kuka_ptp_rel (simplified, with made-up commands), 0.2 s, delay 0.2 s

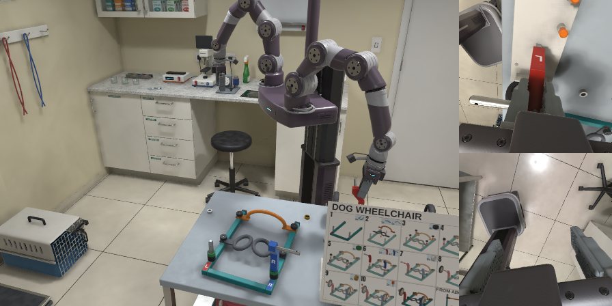R joints 42 3 27 117 0 33 -42, 277 -386 335, 0 0 -100, 0 -100 0, 94. L joints 118 36 49 75 12 31 21, -79 502 137, 18 -11 -98, 50 87 0, 21. Torso joints 915. Base. Camera 653 1548 898, -19 -88 -44, -97 22 -2

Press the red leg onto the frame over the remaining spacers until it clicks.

L: PTP_REL {A1 -2.67, A2 -0.28, A3 -2.99, A4 -1.33, A5 -0.34, A6 4.27, A7 3.44}
L: GRIP(0.0)
